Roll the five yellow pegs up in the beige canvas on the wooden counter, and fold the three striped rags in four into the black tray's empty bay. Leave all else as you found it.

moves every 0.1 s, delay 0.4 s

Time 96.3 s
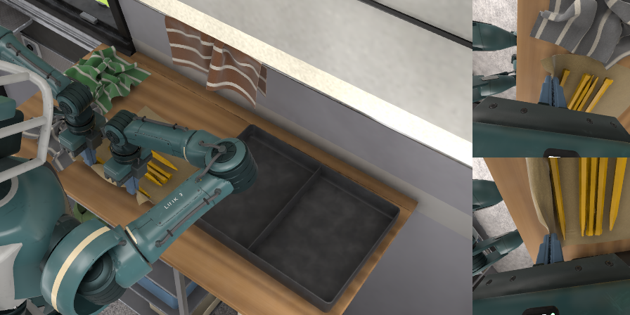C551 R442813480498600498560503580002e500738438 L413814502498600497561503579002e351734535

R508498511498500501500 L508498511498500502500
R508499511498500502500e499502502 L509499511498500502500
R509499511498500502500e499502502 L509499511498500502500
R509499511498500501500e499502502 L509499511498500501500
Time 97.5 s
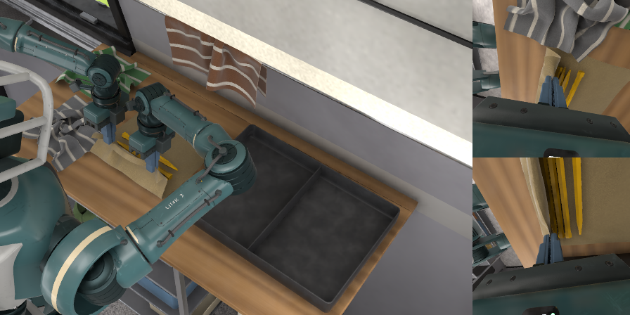C551 R452810493491599488560515579002e500741440 L423811515491599489561514578002e357736535

R507502509498500501500 L506502509498500501500
R507503508498501501500 L506503508498500502500
R506503508498501501500 L506503508
R506503508499500501500 L506503508499500501500
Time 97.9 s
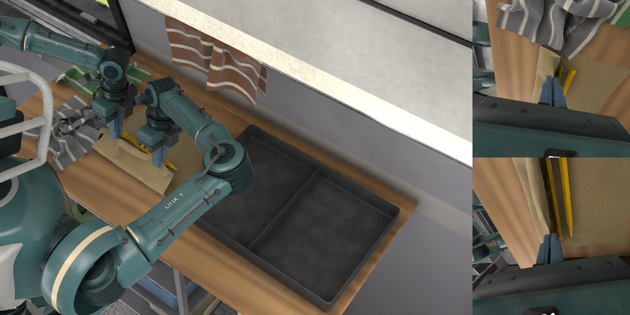C551 R455811498488598485559519578002e499744442 L427811520489598485560519578002e360737535

R505503507499500501500 L506503507498500501500
R505503506499500501500 L505503506
R503502504499500501500 L503501504
hold
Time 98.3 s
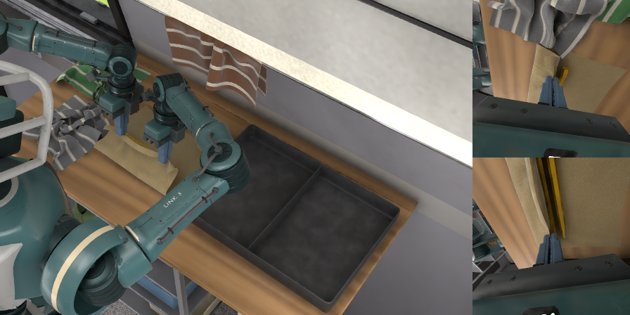C551 R458812501487598482560522577002e498746444 L429812523487598483559522577002e364739535

L500500500
hold
hold
R501500501498500501500 L501501501498500502500
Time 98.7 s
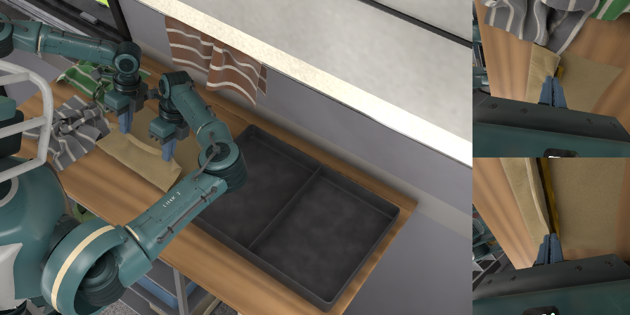C551 R460813504485597481559524577002e496748446 L431813526486597481559524577002e366741535

R502501503496500503500 L502501503495500504500
R503503504494500505500 L504503504494500505500
R504504504493500505500 L504503505494500505500
R504504504493500504500 L504504504494500505500
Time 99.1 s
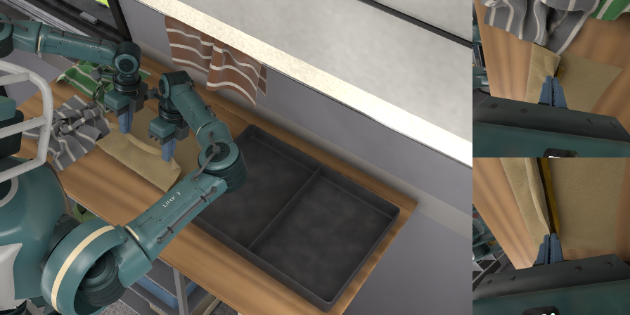C551 R460813504485597480559525577002e496748446 L431813526486597481559524577002e366741535

R505505504493500505500 L504504504493500505500
R505505504493500505500 L504505505493500505500
R505506504493500505500 L505505505493500505500e519509494
R504506504494500505500 L504506504494500505500
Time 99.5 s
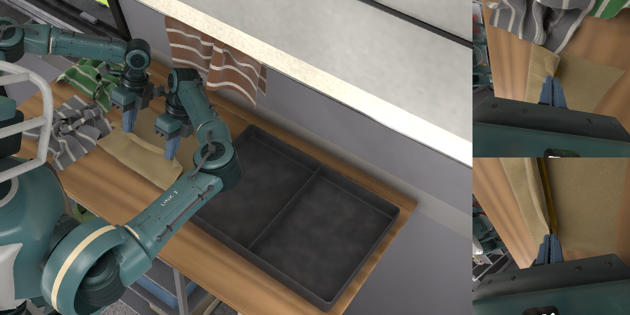C551 R462814506478593472557536574002e494751449 L433814528478594472557535574002e372744534

R504507504494500504500 L504507504494500505500
R504506504494500504500 L504507504495500504500
R503506503495500503500 L503506503496500503500
R502504501498500502500 L502503501497500502500
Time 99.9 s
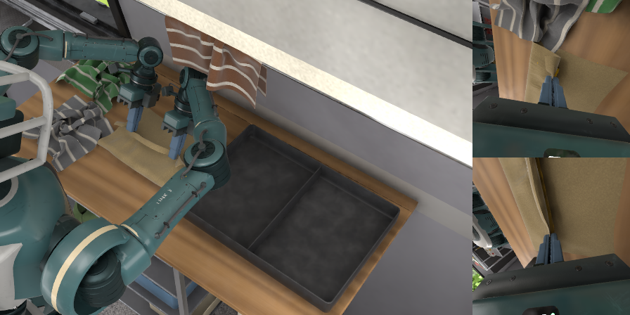C551 R463816507472589463554546570002e488757454 L434816530472589463554546570002e379749532

hold
L500501500
hold
hold
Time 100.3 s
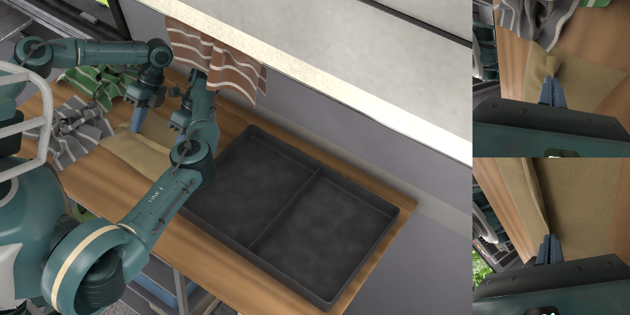C551 R465819509466583456551556566002e481762459 L436819531466583456551555566002e386754530

R500500500499500500500
hold
hold
hold
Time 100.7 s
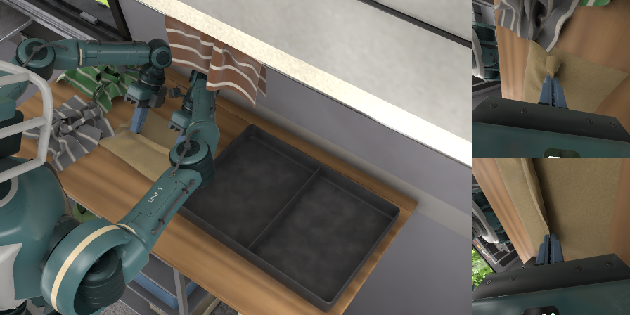C551 R465819509466583456550556566002e480762459 L436819531466583455551556566002e387755529

hold
hold
hold
hold
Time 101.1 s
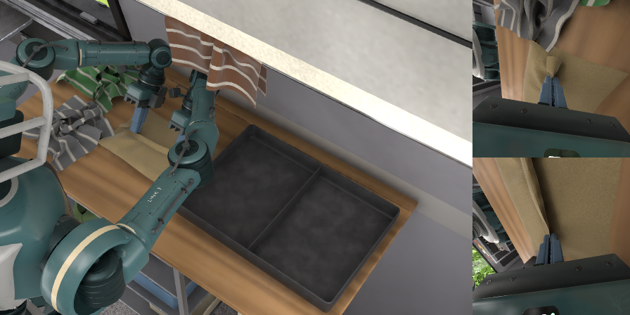C551 R465819509466583455551556565002e480763459 L436819531466583455551556566002e387755529

R500500501501500500510 L500500501501500500510
R500500501502500499508 L501501501502500499508
hold
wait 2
R501500501502500498500 L501500501502500498500
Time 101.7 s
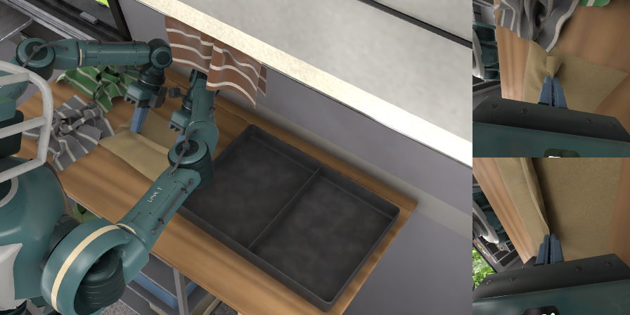C551 R465819509466583456550556566005e480762459 L436819531466583456550556566004e387755529

R502500503505500496500e508490497 L501500502504500496500
R503500503506500495503 L502500503506500495503
R503501503507500495504 L503500504507500495504
R503502504508500495500 L504501504508500495500
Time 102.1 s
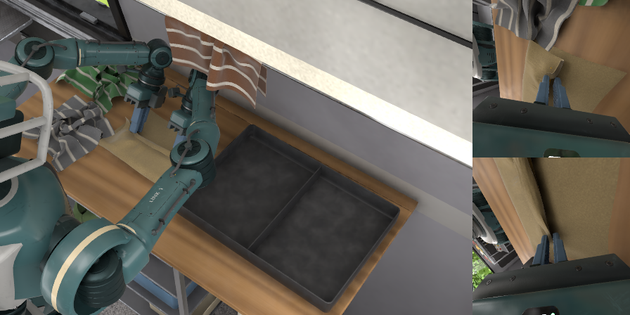C551 R465819509467584457551555567010e481762459 L436819531467584457551554567010e387755529

R503501505508500495500 L504502505508500494500
R504501506508500494500 L503501505508500494500
R504501505508500494504 L503501505508500494504e490490503
R502501504508500494500 L503501504508500494500e490488502
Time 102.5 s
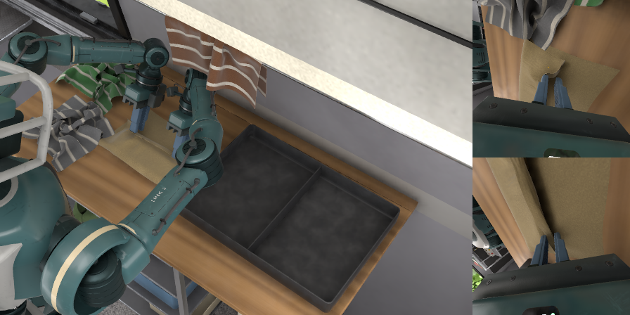C551 R466819510473589464554545571014e485758456 L437820533473589464554545571014e383752531

R502500503508500494507 L502500503508500494507
R502497502507500494500 L501497502507500494500
R501493501507500494505 L501494501507500494505
R500492500507500495500 L500492500506500495500
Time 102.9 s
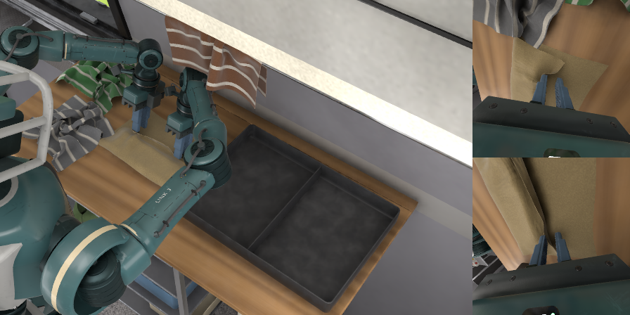C551 R467820512480594474557533575018e489755453 L439820534480594474557533575017e379748533

R500492499505500496500 L499492499505500496500
R500495500503500498500 L499495499503500498500
R500498500 L500498500
hold
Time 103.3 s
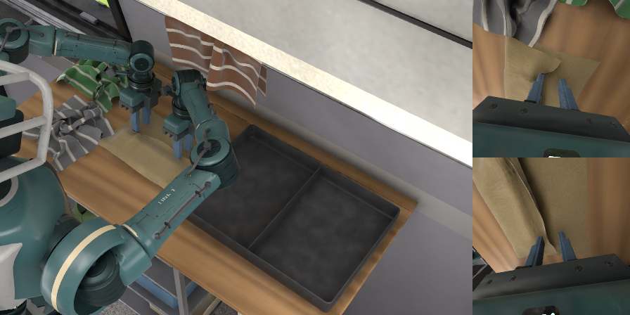C551 R468818514490599486560517578030e493750450 L440819536490599487560517578030e374744534

L500500500500500500500
hold
L500500500
hold
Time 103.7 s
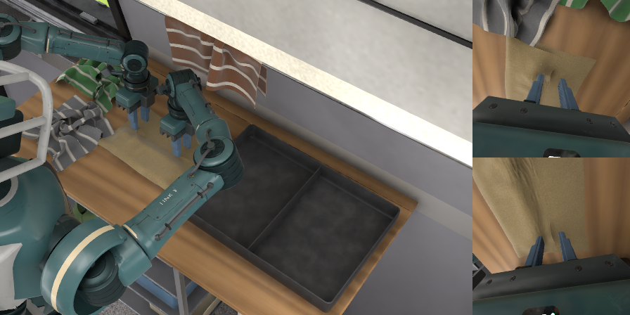C551 R468816513494599492560510579030e495748448 L439817535494599492561510579030e371741534

hold
hold
hold
hold
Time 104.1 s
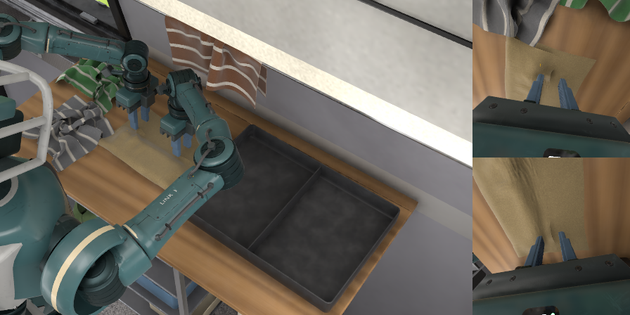C551 R468816513494599492561511579030e495748448 L439817535494599492561510579030e371741534

hold
hold
R496498498501500499512 L499498496501500499512
R492497496502500499527 L497497493502500499527
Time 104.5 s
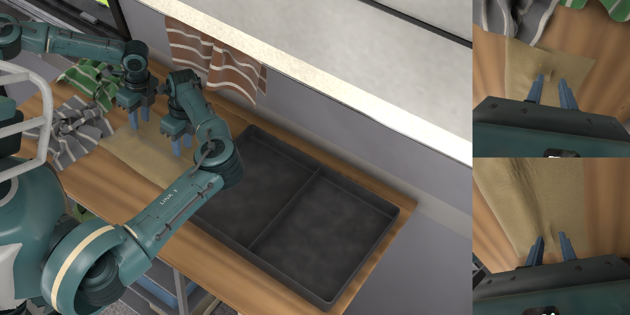C551 R468816513494599492561511579030e495748448 L439817535494599492561510579030e371741534

R490496494502500499500 L495496491502500499500
R489497493502500499534e501490497 L495497490502500498535
R489497493502500498500e501491497 L495497489502500498500
R489497492502500498532e502493496 L493498489502500498534
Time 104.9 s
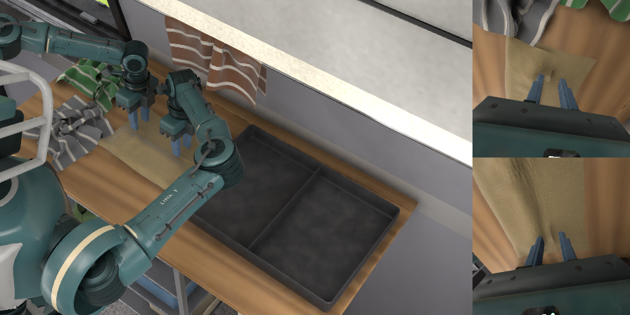C551 R468816513494600492561510579031e495747448 L439817535494600492561510579030e370741534

R490499491502500498500 L493499489502500498500
R491500490502500498524 L493500489502500498526
R492501490502500499500 L493501490502500499500e494493499
R492502491502500499514 L493502490501500499515
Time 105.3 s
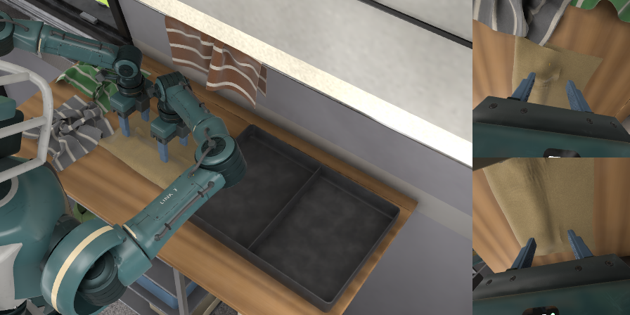C551 R463814510496600495561506579067e495744446 L437815530497600496561506579065e367739534

R493503491 L493503491501500500500
R495504493 L494504493501500500500
R497503496 L497503495
hold
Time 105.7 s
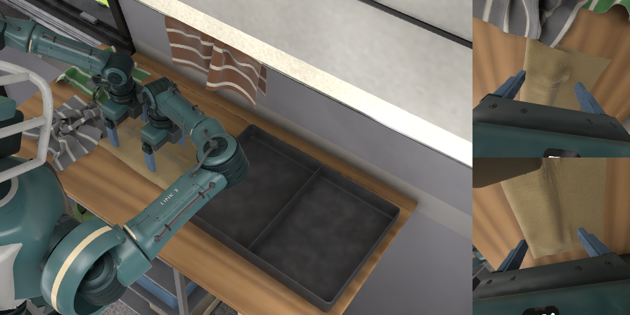C551 R459814507499600498561502579099e497742444 L434815526499600498561502579097e363736534

hold
hold
R500503500 L500503500
R500506500 L500507500
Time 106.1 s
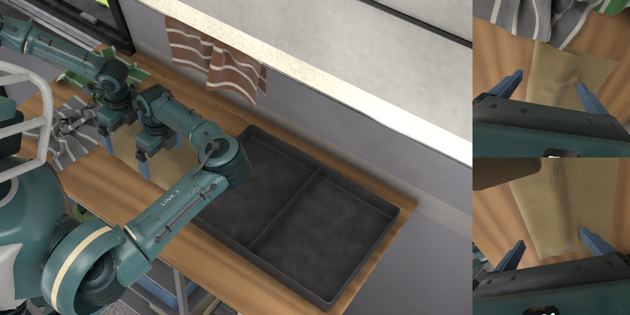C551 R457816503500600500561500579108e497742443 L432816523500600500561500579107e362736534

R500510500 L500510501
R500511500 L500511500
R500510500 L500510500
R500508500 L500508500
R500505500
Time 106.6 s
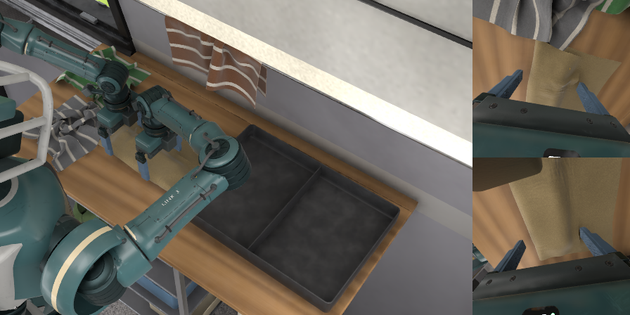C551 R457817503500600500561500579108e497742443 L431818522500600500561500579107e362736535

L500501500
hold
hold
R500500500500500500496 L500500500500500500496
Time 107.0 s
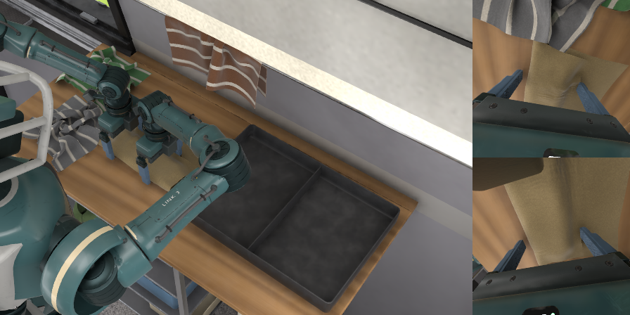C551 R457821503500600500561501579108e497745444 L431822523500600500561500579107e363739535

R499500499 L499500499
L499500499500500500496
R500500499500500500496 L499500499500500500496
R500500499e499495500 L499500499500500500496
R499500498500500500496e499495500 L499500498500500500496
R498499498e500499500 L498500498500500500496
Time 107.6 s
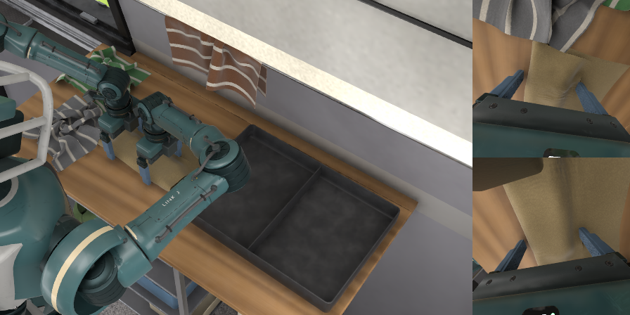C551 R456822503500600500561501579104e497745444 L431822522500600500561500579103e363739535

R498500498500500500496 L498500498500500500496
R498500497 L498500498500500500496
R498500497500500500496 L498500497500500500496
R498500497 L498500497500500500496
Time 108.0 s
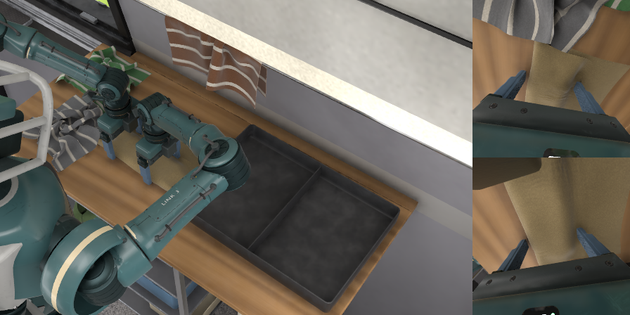C551 R456822502500600500561501579096e497744444 L431822522500600500561500579095e363739535

R498500497500500500496 L498500497500500500496
R498500498 L498500497
R498500498500500500496 L498500498500500500496
R497500497 L498500498
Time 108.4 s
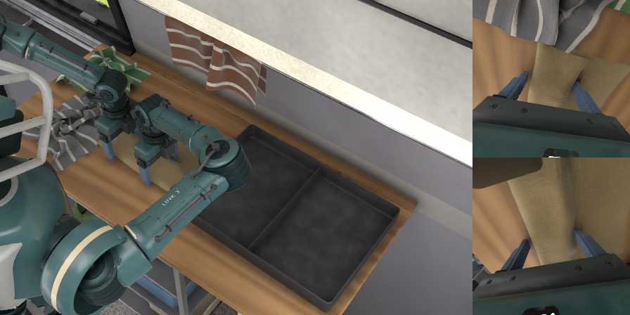C551 R455822501500600500561500579088e498744444 L430822521500600500561500579087e362738535

R497500497500500500496 L498500497500500500496
R498500497 L498500497
R498500497500500500496 L498500497500500500496
R498500497 L498500497
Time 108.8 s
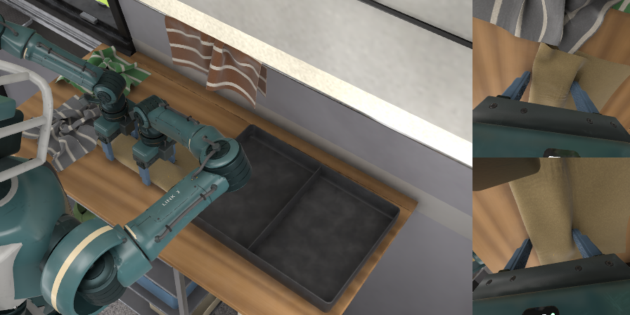C551 R454822500500600500561500579080e498744444 L429822520500600500561500579079e362738535

R498500498500500500496 L498500497500500500496
hold
R499500500500499500496 L500500499500500500496
L500500500
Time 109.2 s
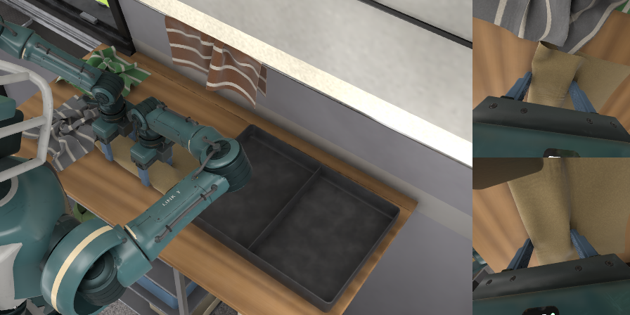C551 R453822499500600500561500579073e498744443 L428822518500600500561500579073e361738535

R500500500500500500496 L500500500500500500496
hold
R500500500500500500496 L500500500500500500496
hold
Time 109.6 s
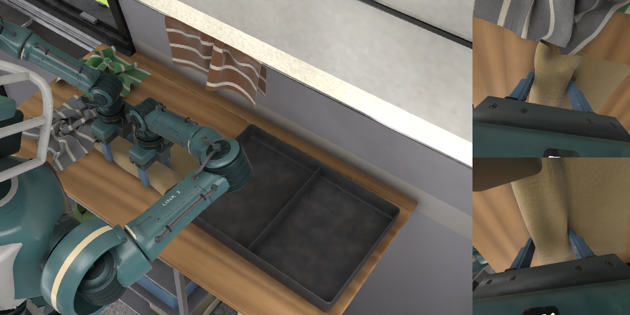C551 R453822498500600500561500579066e498743443 L428822518500600500561500579065e361738535

R500500500500500500496 L500500500500500500496
hold
R500500500500500500496 L500500500500500500496
hold
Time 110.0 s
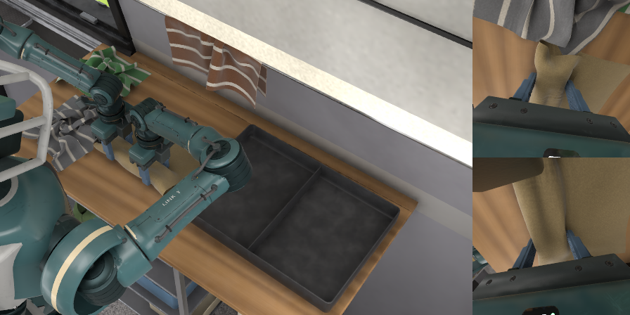C551 R453822498500600500561500580058e498743443 L428822518500600500561500579057e361738535

R500500499500500500496 L500501500500500500496
hold
R500501500500500500496 L500500500500500500496
hold
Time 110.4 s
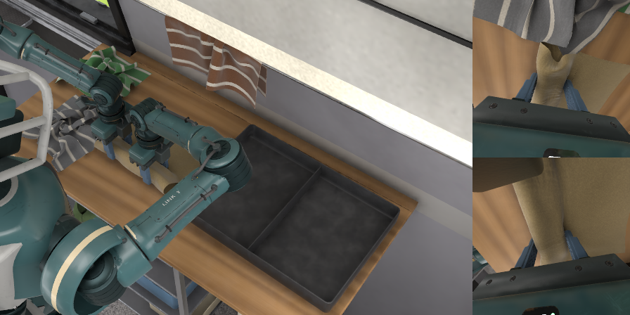C551 R453822498500600500561500580052e498743443 L428822518500600500561500579051e361738535

R500501500500500500496 L500500500500500500496
hold
R500500500500500500496 L500500500500500500497
hold
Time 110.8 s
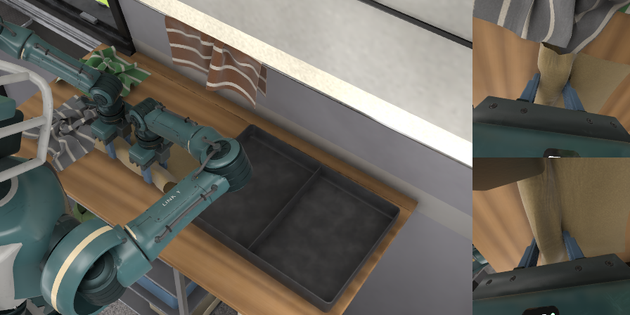C551 R453821498500600500561500580045e498743443 L428822518500600500561500579043e361738535

hold
hold
hold
R500500500500500500497 L500500500500500500497
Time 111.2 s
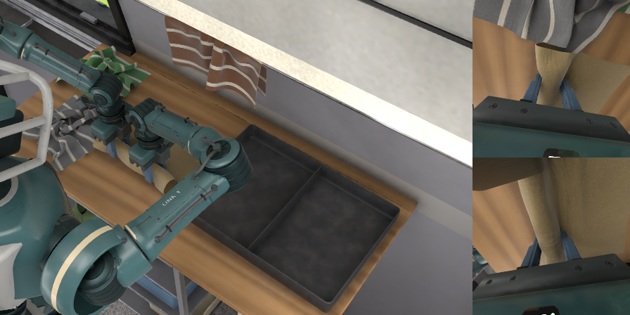C551 R453822498500600500561500580038e498743443 L428822518500600500561500579037e361738535

R500500500500500500496 L500500500500500500509
hold
hold
hold
hold
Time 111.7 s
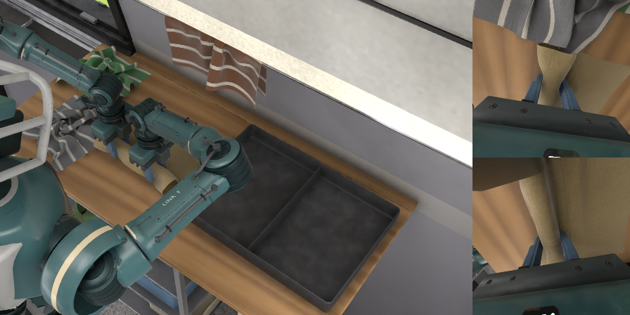C551 R453822498500600500561500579035e498743443 L428822518500600500561500579034e361738535

R500500500500500500503
hold
hold
R500500500500500500497
hold
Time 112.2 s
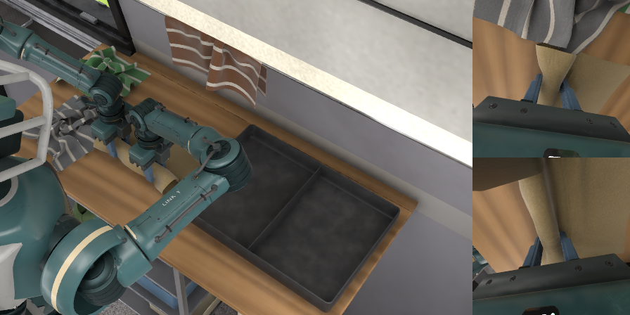C551 R453822498500600500561500579034e498743443 L428822518500600500561500579036e361738535

R500500500500500500509
hold
hold
hold
